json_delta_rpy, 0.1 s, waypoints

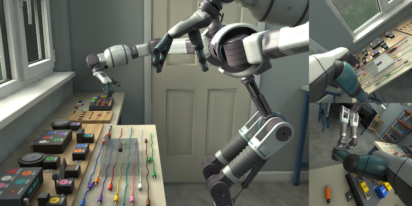R 759 -382 42, -1 3 -100, -67 74 3, 0, tips 116 60 78, 27 76 136, 9 54 93. L 362 582 369, 0 0 -100, -100 0 0, 119, tips 22 14 152, 30 -130 154, 6 -130 154. Base. Camera 445 1503 487, 0 -97 -25, -100 0 0

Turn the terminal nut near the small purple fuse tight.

{"right": {"position": {"x": -3.4, "y": 0.9, "z": 0.1}, "rotation": {"roll": -0.8, "pitch": 0.6, "yaw": 37.1}, "thumb": {"thumb_x": -0.1, "thumb_y": 0.1, "thumb_z": 0.0}, "index": {"index_x": 0.2, "index_y": 0.2, "index_z": -0.4}, "middle": {"middle_x": 0.0, "middle_y": 0.0, "middle_z": 0.1}}, "left": {"position": {"x": -0.3, "y": -0.5, "z": 0.1}, "rotation": {"roll": 0.1, "pitch": -0.2, "yaw": 0.3}}, "base": {"forward": -0.2, "left": 0.0, "turn_left": 0.0}}
